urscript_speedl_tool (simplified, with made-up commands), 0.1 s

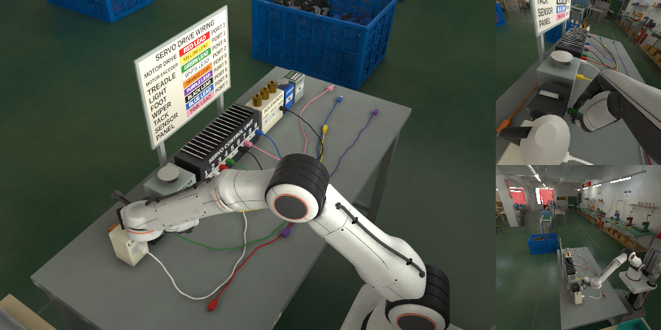R -251 1021 853, -28 93 24, 65 0 76, 2, tips 20 49 176, 23 79 178, 10 64 89, -14 61 79, -31 59 72. Base. Camera 1095, -1 67 74, 100 1 0

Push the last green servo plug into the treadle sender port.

speedl(in_tool([0.010, -0.002, 0.004, 0.03, 0.01, -0.02]), a=5)
rq_move(255)
set_thumb([0.009, -0.001, -0.002])
set_index([0.000, 0.000, 0.000])
set_middle([0.000, 0.000, 0.000])
set_ring([0.000, 0.000, 0.000])
set_little([0.000, 0.000, 0.000])
set_base([0.000, 0.000, 0.00])
